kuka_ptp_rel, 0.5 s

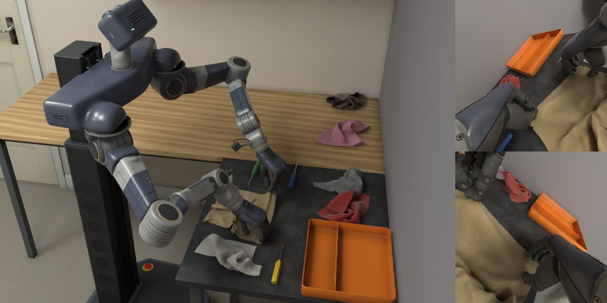R joints 36 70 -111 106 25 -66 87, 467 -65 15, 2 6 -100, 100 9 3, 30, tips 14 24 124, 21 69 126, 4 70 125, -13 70 122, -28 72 109. L joints 49 81 -107 109 46 -49 55, 480 109 71, 0 -6 -100, -92 39 -3, 0, tips 15 -45 123, 21 -50 126, 6 -48 125, -12 -47 122, -28 -49 109. Torso joints 536. Base. Camera 761 -1295 1129, -25 81 -54, 96 29 -1

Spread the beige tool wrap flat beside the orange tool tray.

R: PTP_REL {A1 -0.03, A2 -0.14, A3 -0.08, A4 -0.32, A5 -0.06, A6 0.25, A7 -0.08}
R: GRIP(18.9)
R: SET_thumb({thumb_x 0.7, thumb_y 5.6, thumb_z 0.6})
R: SET_index({index_x -0.3, index_y -8.1, index_z 0.1})
R: SET_middle({middle_x 0.0, middle_y -5.5, middle_z -0.1})
R: SET_ring({ring_x -0.3, ring_y -4.8, ring_z -0.2})
R: SET_little({little_x 1.0, little_y -5.1, little_z 0.0})
L: PTP_REL {A1 -0.09, A2 0.02, A3 0.02, A4 -0.18, A5 0.16, A6 0.06, A7 -0.11}
L: GRIP(0.1)
